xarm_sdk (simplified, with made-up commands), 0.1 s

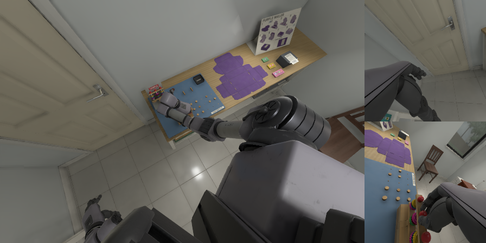R 362 -375 984, 1 0 -100, -90 -44 -1, 10, tips 15 33 124, 21 59 125, 5 58 125, -12 43 56, -28 40 51. L 390 290 1165, 0 0 -100, -100 0 0, 96, tips 15 12 123, 26 -105 124, 5 -106 125, -16 -106 122, -40 -102 103. Base. Camera 187 -45 1861, 16 -27 -95, -86 -51 0
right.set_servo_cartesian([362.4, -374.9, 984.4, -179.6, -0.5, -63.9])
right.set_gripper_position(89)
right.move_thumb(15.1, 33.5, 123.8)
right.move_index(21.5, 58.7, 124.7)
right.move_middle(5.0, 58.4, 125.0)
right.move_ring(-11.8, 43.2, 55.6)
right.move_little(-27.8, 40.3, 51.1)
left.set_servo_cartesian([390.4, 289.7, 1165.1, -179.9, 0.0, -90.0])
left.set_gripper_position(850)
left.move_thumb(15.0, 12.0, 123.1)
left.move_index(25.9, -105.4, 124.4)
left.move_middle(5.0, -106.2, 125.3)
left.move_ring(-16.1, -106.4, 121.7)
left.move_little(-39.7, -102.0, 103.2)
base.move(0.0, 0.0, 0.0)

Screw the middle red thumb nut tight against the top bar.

right.set_servo_cartesian([361.5, -375.3, 985.3, -180.2, -0.1, -78.3])
right.set_gripper_position(0)
right.move_thumb(16.9, 46.9, 119.5)
right.move_index(21.0, 52.2, 122.3)
right.move_middle(5.0, 51.6, 121.9)
right.move_ring(-11.6, 43.3, 55.6)
right.move_little(-27.4, 39.9, 51.3)
left.set_servo_cartesian([390.0, 289.9, 1165.1, -180.0, 0.0, -90.0])
base.move(0.0, 0.1, 0.0)
